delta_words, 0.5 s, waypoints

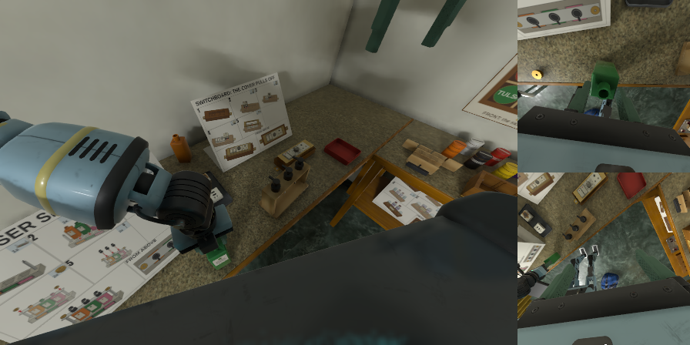R 251 85 369, 0 100 0, 97 0 26, 110. L -115 449 143, 0 100 -1, 89 1 45, 46. Base. Head -15 50. Camera 583, 0 77 64, 100 0 0

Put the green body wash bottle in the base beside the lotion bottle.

R right 0 L down 5 tipaway 0 close 40 B500500500
